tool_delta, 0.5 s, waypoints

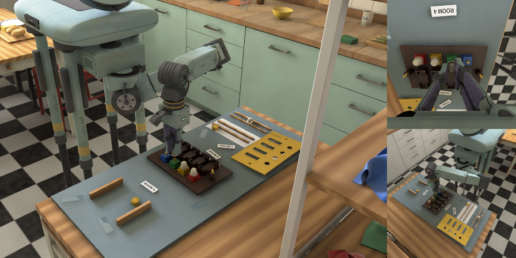R -48 674 981, 1 100 0, -68 0 73, 14. Base. Camera 770, 1 53 85, 100 -1 0

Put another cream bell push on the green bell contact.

R502499509500501500494 B500500500
